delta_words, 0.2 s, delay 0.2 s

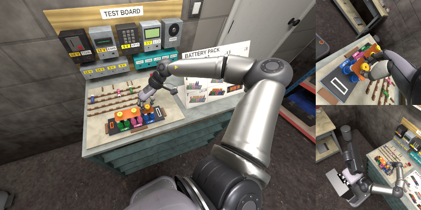R -50 438 334, 2 100 0, -92 2 -40, 17, tips 14 25 104, 20 56 106, 5 55 105, -9 36 47. Base. Head -25 52. Camera 1384, 0 79 62, 100 0 0

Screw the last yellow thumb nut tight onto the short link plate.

R left 1 up 1 near 1 cw 26 tipleft 1 open 3t500498500i500502500m500502500r500500500 B500500500
